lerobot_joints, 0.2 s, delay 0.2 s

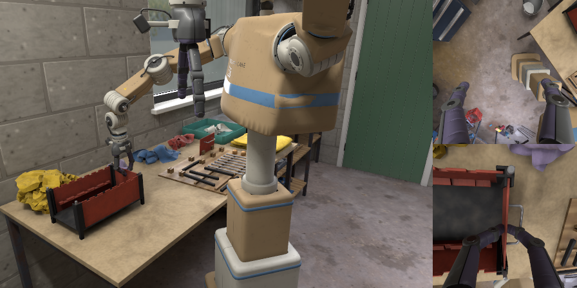R joints 72 14 -125 37 -56 17 -96, 449 -332 121, -6 -7 -100, -77 -63 9, 0, tips 0 -7 145, 0 7 146. L joints 158 42 -135 110 -84 44 -129, 320 362 559, 0 0 -100, 0 -100 0, 126, tips 0 75 146, 0 -74 147. Torso joints 724. Base. Camera 432 899 672, -27 -90 -34, -96 28 1
{"right_j1.pos": 72.2, "right_j2.pos": 14.2, "right_j3.pos": -125.4, "right_j4.pos": 37.0, "right_j5.pos": -55.6, "right_j6.pos": 16.9, "right_j7.pos": -96.0, "right_grip.pos": 0, "right_thumb_x.pos": 0.0, "right_thumb_y.pos": -6.7, "right_thumb_z.pos": 145.4, "right_index_x.pos": 0.0, "right_index_y.pos": 7.0, "right_index_z.pos": 146.1, "left_j1.pos": 157.5, "left_j2.pos": 42.3, "left_j3.pos": -134.7, "left_j4.pos": 110.4, "left_j5.pos": -83.8, "left_j6.pos": 44.4, "left_j7.pos": -128.8, "left_grip.pos": 100, "left_thumb_x.pos": 0.0, "left_thumb_y.pos": 74.5, "left_thumb_z.pos": 146.0, "left_index_x.pos": 0.0, "left_index_y.pos": -74.0, "left_index_z.pos": 146.6, "t1.pos": 724.2, "forward.pos": 0.0, "left.pos": 0.0, "turn_left.pos": 0.0}

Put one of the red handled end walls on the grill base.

{"right_j1.pos": 73.1, "right_j2.pos": 15.3, "right_j3.pos": -124.5, "right_j4.pos": 39.5, "right_j5.pos": -56.2, "right_j6.pos": 15.6, "right_j7.pos": -95.5, "right_grip.pos": 10, "right_thumb_x.pos": 0.0, "right_thumb_y.pos": -15.2, "right_thumb_z.pos": 145.4, "right_index_x.pos": 0.0, "right_index_y.pos": 14.9, "right_index_z.pos": 146.4, "left_j1.pos": 157.6, "left_j2.pos": 42.3, "left_j3.pos": -134.7, "left_j4.pos": 110.5, "left_j5.pos": -83.8, "left_j6.pos": 44.4, "left_j7.pos": -128.8, "left_grip.pos": 100, "left_thumb_x.pos": 0.0, "left_thumb_y.pos": 74.6, "left_thumb_z.pos": 146.0, "left_index_x.pos": 0.0, "left_index_y.pos": -74.0, "left_index_z.pos": 146.6, "t1.pos": 724.1, "forward.pos": -0.1, "left.pos": -0.1, "turn_left.pos": 0.0}
